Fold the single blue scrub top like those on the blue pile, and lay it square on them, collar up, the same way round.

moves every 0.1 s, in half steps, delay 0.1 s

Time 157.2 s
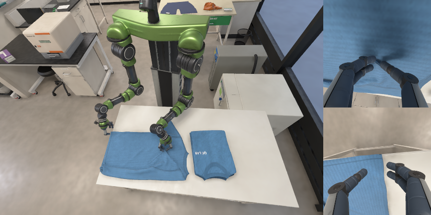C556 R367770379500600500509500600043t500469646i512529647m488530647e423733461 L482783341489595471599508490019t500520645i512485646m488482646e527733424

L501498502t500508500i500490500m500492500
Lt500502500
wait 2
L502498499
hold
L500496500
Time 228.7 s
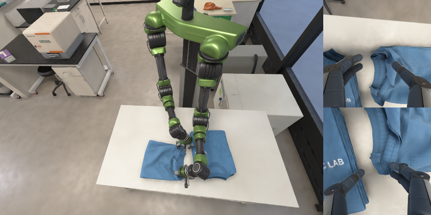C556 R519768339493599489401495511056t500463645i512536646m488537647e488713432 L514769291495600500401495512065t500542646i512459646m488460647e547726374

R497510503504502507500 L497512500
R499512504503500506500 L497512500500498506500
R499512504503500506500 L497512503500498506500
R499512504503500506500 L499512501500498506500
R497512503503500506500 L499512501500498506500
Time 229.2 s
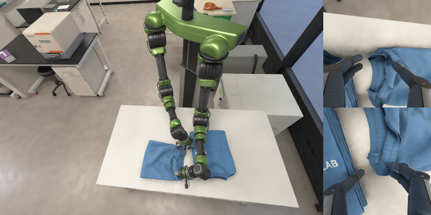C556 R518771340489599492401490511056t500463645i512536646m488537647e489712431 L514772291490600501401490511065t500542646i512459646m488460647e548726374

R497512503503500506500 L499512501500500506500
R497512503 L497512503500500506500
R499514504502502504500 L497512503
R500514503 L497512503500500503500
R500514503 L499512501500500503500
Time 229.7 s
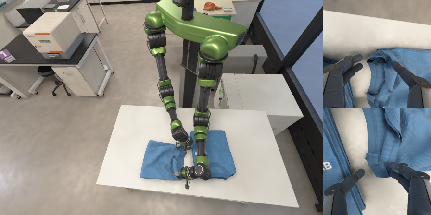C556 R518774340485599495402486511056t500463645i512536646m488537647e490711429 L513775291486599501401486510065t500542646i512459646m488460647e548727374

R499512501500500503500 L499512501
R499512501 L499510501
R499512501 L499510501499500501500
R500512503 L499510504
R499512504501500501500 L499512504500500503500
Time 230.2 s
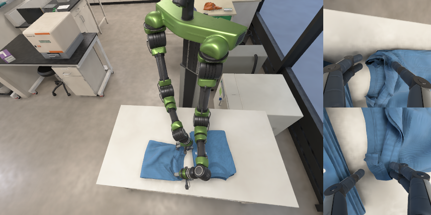C556 R518777340484599495402484512056t500463645i512536646m488537647e490710428 L513778290485599501402485510065t500542646i512459646m488460647e548727374

R499514504 L500510503
R500514503 L499510501
R500514503 L500510500
R500512503 L499510501499500501500
R500512503 L500510503
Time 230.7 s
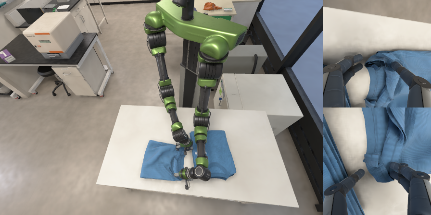C556 R518780340483598496402483511056t500463645i512536646m488537647e491709428 L513781291484599502402484510065t500542646i512459646m488460647e548727374

R500512503500500503500 L500510503
R500512503 L500510503
R500508503
L500502503
hold
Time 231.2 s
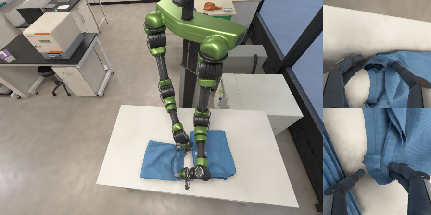C556 R518783340482598496402482511057t500463645i512536646m488537647e491708427 L512783290483599501402483510065t500542646i512459646m488460647e548727374

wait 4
R499500501m500499499 L500500503
R499502501
Rt500500501 L499502501t500500499
R500502503 L499504501
R500502503 L499504501
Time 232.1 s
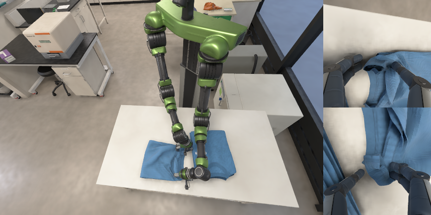C556 R517784340482598496402482511056t500462645i512536646m488536646e491708427 L512783291483599501402483510065t500542645i512459646m488460647e548727374

R500504503m500500501
L500500503
L500502503t500500501
Rt500500499
hold
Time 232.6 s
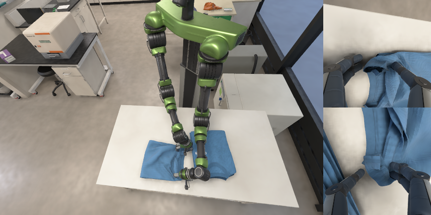C556 R517784340482598496402482511057t500463646i512536646m488537647e491708426 L512784291483599501402483510065t500542645i512459646m488460647e548727374

hold
Rt500499500 Lm500499500
R500500503500500500500 Lt500499500
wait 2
Rm500499500
hold
R497502503t500505500i500495500m500495500 L497500503t500495500i500505500m500505500
hold
R493502504t500505500m500495500 L494502503t500495500i500505500m500505500
R492502503t500505500i500495500m500495500 L493502504t500495500i500505500m500505500
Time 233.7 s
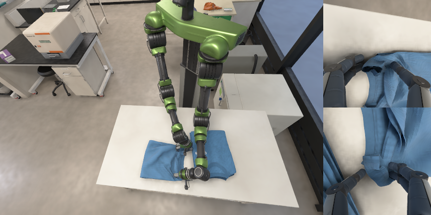C556 R517784340482598496402482511050t500466645i512533646m488534647e491708426 L512784291483599501402483510058t500539646i512463646m488463646e548727374

R490502505t500505500m500495500 L492502503t500495500i500505500m500505500
R492504503t500505500i500496500m500495500 L492502503t500495500i500505500m500505500
R492504503t500505500i500495500m500495500 L492502503t500495500i500505500m500505500
R492504503t500505500m500495500 L492502503t500495500i500505500m500505500
R490504505t500505500i500496500m500495500 L492502503t500495500i500505500m500505500
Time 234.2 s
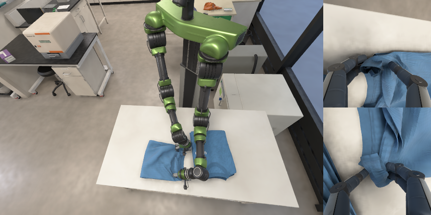C556 R515785340482598496402482511037t500474645i512527646m488529646e490708427 L510785291483599501402483510046t500533646i512470646m488470646e548726374

R490504505t500505500i500496500m500495500 L492504503t500495500i500505500m500505500
R490504505t500505500i500496500m500496500 L492504503t500495500i500505500m500505500
R492506503t500505500i500496500m500496500 L493504504t500495500i500505500m500505500
R492506503t500505500i500496500m500496500 L493504504t500495500i500505500m500505500
R490506505t500505500i500496501 L493504504t500495500i500505500m500505500
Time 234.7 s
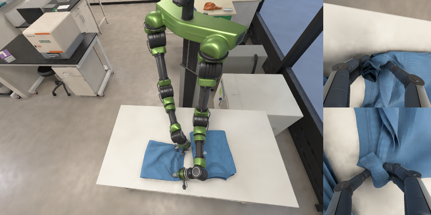C556 R514785340482598496402482511024t500481645i512521646m488523646e489709427 L509785291483598501402483510033t500527646i512477646m488476647e547726374

R490504505t500505500i500496501m500497501 L492504503t500495500i500505500m500505500
R490504505t500505500i500496500m500497501 Lt500495500i500505500m500505500
R490506505t500506500i500495500m500497501 L492504503t500495500i500505500m500506500
R490506505t500506500i500494500m500497501 Lt500499500i500506500m500506500
R490506505t500506500i500495500m500497501 L492506503t500501500i500506500m500506500
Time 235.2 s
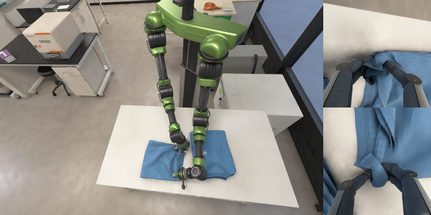C556 R512785340482598496402482511012t500487646i512516647m488517646e489709427 L507785291483598501402483510023t500522646i512482647m488481647e547726374

Rt500506500i500495500m500497501 L492504503i500506499m500507499
R496504504t500507499i500494500m500497501 Li500507499m500507499
Rt500502499m500497501 Li500507499m500507499
Ri500493499m500496500 Lm500507499
Ri500497499m500495500 Li500506499m500507499
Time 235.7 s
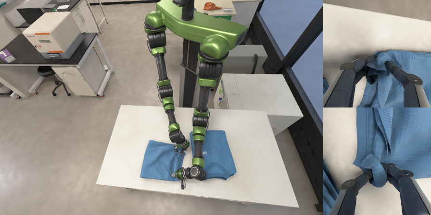C556 R511784340482598496402482511007t500489647i512512648m488514647e488710428 L506785291483598501402483510018t500524645i512489647m488488647e547726374

Rt500505498i500497499m500499500 L499504504i500506499m500506499
Rt500516493i500489495m500492497 Li500506499m500506499
Rt500527485i500480490m500483492 Li500506499m500507499
Rt500532479i500474486m500477489 Lt500499500i500506499
R499504504 Lt500499500i500506500m500507499
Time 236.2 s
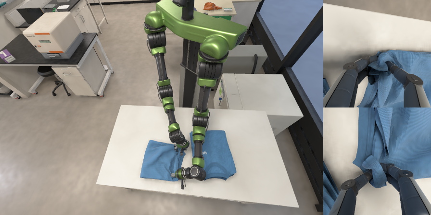C556 R511784340482598496402482511002t500492645i512510647m488512645e488710428 L506785291483598501402483510015t500525646i512493647m488493648e547726374

Rt500529481 Lt500499500i500506500m500507499
Lt500487496i500509495m500510495
Lt500474490i500518489m500519489
Lt500466484i500523485m500524485
L500504503t500469485i500520488
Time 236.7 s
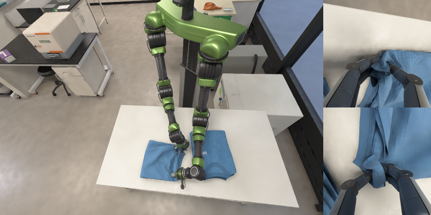C556 R511784340482598496402482511001t500493644i512510647m488512645e488710428 L506785291483598501402483510005t500522644i512500645m488499645e547726374

Lt500471486m500521488
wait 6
R499500504 L500500503500500500500
R499494504 L499492504501500501500
R496486504 L499484504
R494478503 L496478504501498501500
R493474504 L494474503501500501500
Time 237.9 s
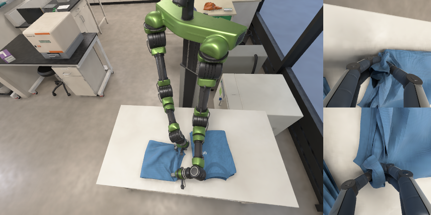C556 R511783340482598496402482511001t500493644i512510647m488512645e488710428 L506784291482598502402482510003t500521644i512500644m488500645e547726374

R494472503501500499500 L494470503500500503500
R495472506 L494468503500500503500
R494472503 L496470502500500503500
R496474504 L496474502
R497478503 L497478503501500501500
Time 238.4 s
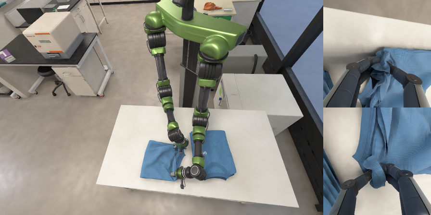C556 R510778340482598497402483511001t500493644i512510647m488511645e487711429 L504778291480598502402480510003t500520644i512500644m488500645e547727374

L497484503
R499492501
hold
hold
hold
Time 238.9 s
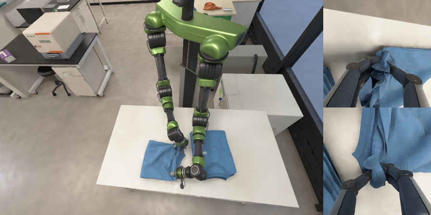C556 R509775340482598497402483511001t500493644i512510647m488511645e487711429 L504775291480598503403480510003t500520644i512500644m488500645e546726374

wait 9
R500502503500500503500 L500496503500500506500
R500504500502498504500 L501496501499500510500
R500508497503498508500 L503494503500500514500
R501508496503498511500 L503494503501500517500
R501510496503498514500 L503492503501500520500
R501510496503498514500 L503492503502500521500
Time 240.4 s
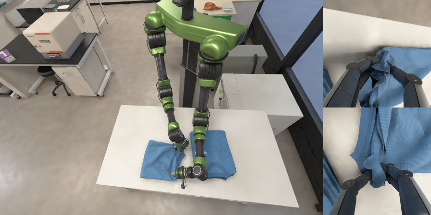C556 R509777340478598498403479510001t500493644i512510647m488511645e488709427 L504775291473596503404473510003t500520644i512500644m488500645e547726374

R500512497506496514500 L502492504502500521500
R498512496506496514500 L502494504501500520500
R500510497505498513500 L502494504501500517500
R500506497502498510500 L502496504500500514500
hold
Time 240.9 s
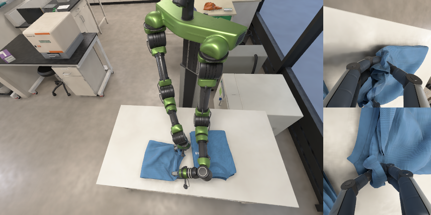C556 R509779338469595502405469507001t500493644i512510647m488512645e491704422 L504774292460591504409459509002t500520644i512501644m488500645e549727374

R499500501 L500496503500500506500
hold
hold
hold
hold
hold
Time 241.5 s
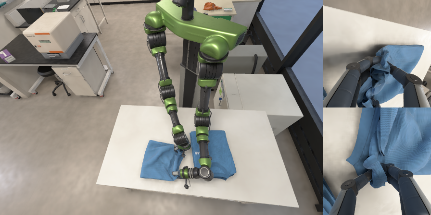C556 R509780338466594502406466506001t500493644i512510647m488512645e492702421 L504773292456590504411456509002t500520644i512501644m488500645e550727374

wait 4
R503498503t500524485i500479489m500482492
Rt500505495i500496496m500498498
R506498503t500481501i500516500m500516501
R507498501t500473501i500523500m500522501
R510498501t500472502i500524501m500522502
R510498501t500486500i500513500m500511500
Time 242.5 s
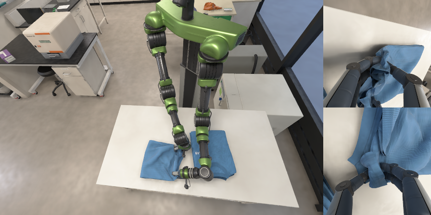C556 R509780338466594502406466506027t500478645i512521646m488523646e492702421 L504773292456590504411456509002t500520644i512501644m488500645e550727374

R509496503t500496500m500504500
R509496503
R509496503
R509498503i500499500
R509498503
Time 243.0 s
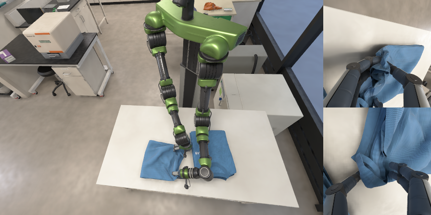C556 R511780338466594502406466506052t500465645i512534646m488534646e493701420 L504773292456590504411456509002t500520644i512501644m488500645e550727374

R509498503
R510498501
R509498503
R509498503
R509498503
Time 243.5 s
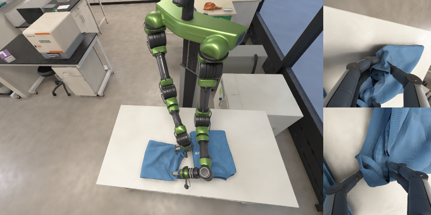C556 R513780337466594502406466506051t500465645i512534646m488534646e494700419 L504773292456590504411456509002t500520644i512501644m488500645e550727374

R507498501
R507496501
hold
hold
hold
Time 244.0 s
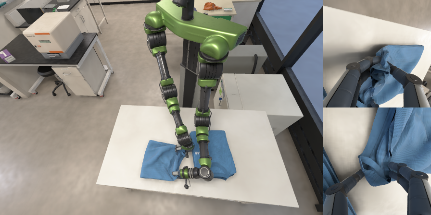C556 R515780337466594502406466506051t500465645i512534646m488534646e495699418 L504773292456590504411456509002t500520644i512501644m488500645e550727374

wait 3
R499502504
R499504504
R499508504
R499510504
R499512504
